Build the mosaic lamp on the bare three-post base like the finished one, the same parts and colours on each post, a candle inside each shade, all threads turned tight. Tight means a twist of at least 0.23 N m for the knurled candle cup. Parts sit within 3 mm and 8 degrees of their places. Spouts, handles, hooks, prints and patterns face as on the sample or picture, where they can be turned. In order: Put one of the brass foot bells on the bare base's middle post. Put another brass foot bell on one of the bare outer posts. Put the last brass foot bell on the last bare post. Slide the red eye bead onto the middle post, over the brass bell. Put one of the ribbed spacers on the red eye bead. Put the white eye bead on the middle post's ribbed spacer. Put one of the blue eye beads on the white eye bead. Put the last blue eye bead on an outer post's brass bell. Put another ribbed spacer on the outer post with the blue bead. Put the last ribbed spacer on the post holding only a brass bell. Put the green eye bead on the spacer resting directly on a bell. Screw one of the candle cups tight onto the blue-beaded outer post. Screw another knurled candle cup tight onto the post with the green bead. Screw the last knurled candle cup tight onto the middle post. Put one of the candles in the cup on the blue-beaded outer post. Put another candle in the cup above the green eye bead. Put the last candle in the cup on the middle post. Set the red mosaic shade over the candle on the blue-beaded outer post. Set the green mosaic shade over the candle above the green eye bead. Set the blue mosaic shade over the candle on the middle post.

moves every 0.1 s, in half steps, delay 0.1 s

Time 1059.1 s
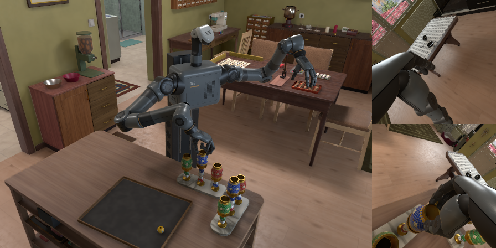C529 R525700541500600499600500499032t517522623i526572624m506570624r486542556e427680579 L666641632500600499452500588096t517513622i529394623m506393625r482393621e636661710

R500500500
hold
hold
hold
hold
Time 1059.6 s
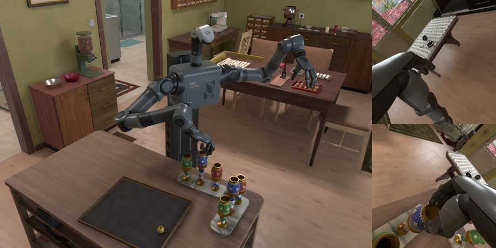C529 R525700541500600499600500499032t517522623i526572624m506570624r486542556e426680579 L666641632500600499452500588096t517513622i529394623m506393625r482393621e636661710

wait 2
R500498500t501506499i500497499m500497499
Rt500499500i500501500m500501500
hold
R500496500t500499500i500502500m500502500
R500482500t500498500i500502500m500502500
R497468497t500497500i500503500m500503500
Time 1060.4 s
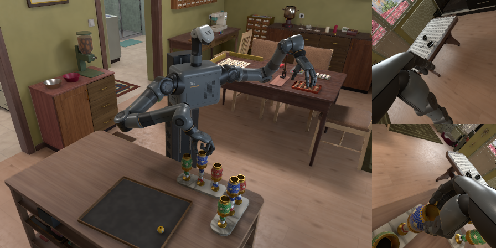C529 R525700541500600499600500499036t517520624i526574624m506572625r486542556e427680578 L666641632500600499452500588096t517513622i529394623m506393625r482393621e636661710

R480454486t500491500i501509500m500509500r500499504
R462446474t500487500i501514500m500514500r500499505
R444444465502500501500t500483500i502517500m500517500r500500506
R433448459t500482500i502517500m500518500r500499506
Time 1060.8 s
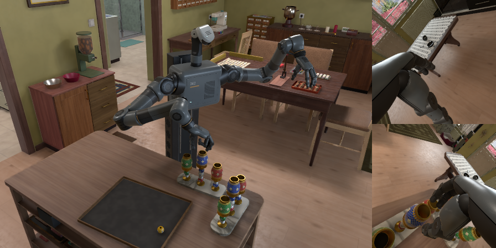C529 R521691538500600499600500499053t517512624i527582625m506581625r487541560e426677577 L666641632500600499452500588096t517513622i529394623m506393625r482393621e636661710

R433458461t500482499i502516500m500518500r500499505
R441470468t500486498i501512499m500515500
R459486477i501507499
R476500485r500500501
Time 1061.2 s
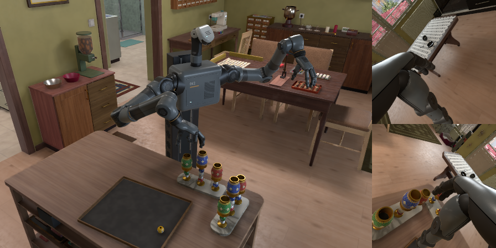C529 R506681529500600500600500499096t516489622i529605624m506605625r487540566e422673579 L665641632500600499452500588096t517513622i529394623m506393625r482393621e636661710

R489504494
hold
hold
R500500500
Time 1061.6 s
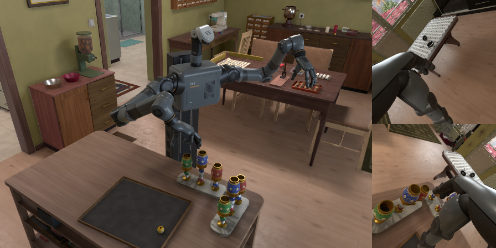C529 R504681528500600500600500499096t516487622i529605624m506607625r487540567e422673580 L666641632500600499452500588096t517513622i529394623m506393625r482393621e636661710

hold
hold
hold
hold
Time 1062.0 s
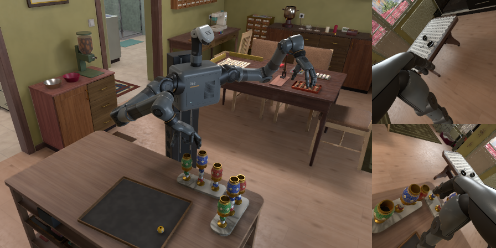C529 R504681528499600500600501499096t516487622i529605624m506607625r487540567e422673579 L666641632500600499452500588096t517513622i529394623m506393625r482393621e636661710

hold
hold
hold
hold
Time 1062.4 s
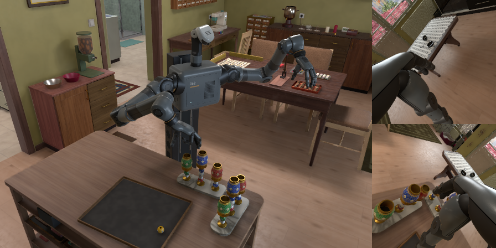C529 R504681528499600500600501499096t516487622i529605624m506607625r487540567e422673579 L666641632500600499452500588096t517513622i529394623m506393625r482393621e636661710

done
